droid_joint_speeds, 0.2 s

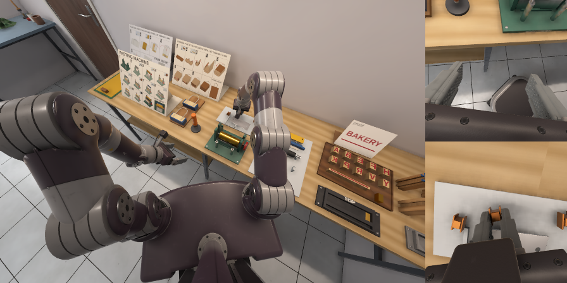R joints 7 60 -5 87 -10 20 21, 606 -275 43, 30 -10 -95, -33 -94 0, 17. L joints 10 -5 42 134 104 35 16, 326 110 131, 36 -50 -79, -80 -60 1, 94. Torso joints 689. Base. Camera 10 -11 741, 50 -7 -86, -15 -99 0

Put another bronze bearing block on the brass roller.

[-0.19, -0.55, 0.04, 0.45, -0.38, 0.11, 0.71, 1.00, 0.00, 0.00, 0.00, 0.00, 0.00, 0.00, 0.00, 0.00, 0.000, 0.000, 0.000, 0.00]
